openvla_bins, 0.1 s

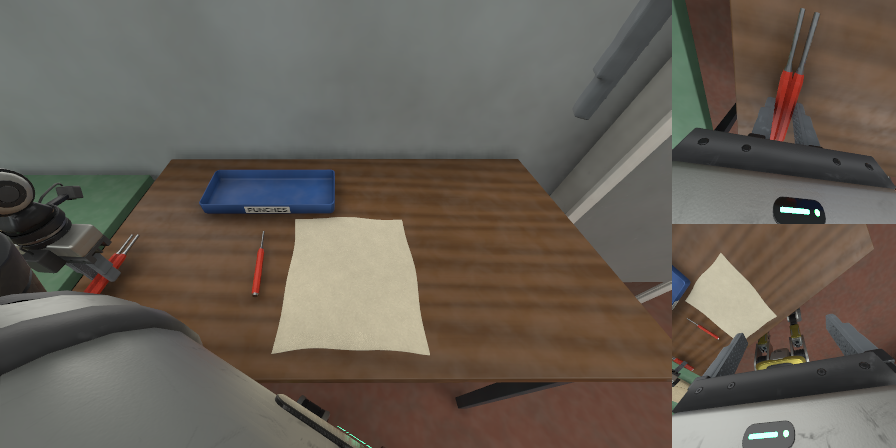R 259 -80 181, 0 66 75, 89 34 -30, 110. L -447 95 472, 0 66 75, 100 4 -4, 26. Base. Head 27 49. Camera 1310, 0 -66 -75

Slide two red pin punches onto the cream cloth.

128 128 128 128 128 128 255 140 119 122 128 135 136 1 128 128 128 128 128
